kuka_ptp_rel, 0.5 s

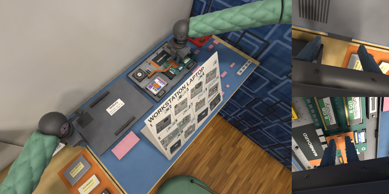R joints 85 70 -109 102 83 -66 123, 699 -519 59, 0 0 -100, -100 -1 0, 21. L joints 60 38 -76 104 66 -90 -27, 730 115 67, 0 0 -100, -100 0 0, 80. Torso joints 800. Base. Camera 401 -6 793, 31 -29 -90, -71 -70 -2

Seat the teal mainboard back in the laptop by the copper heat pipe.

R: PTP_REL {A1 -0.89, A2 -0.45, A3 -0.01, A4 -0.69, A5 -0.19, A6 0.78, A7 0.39}
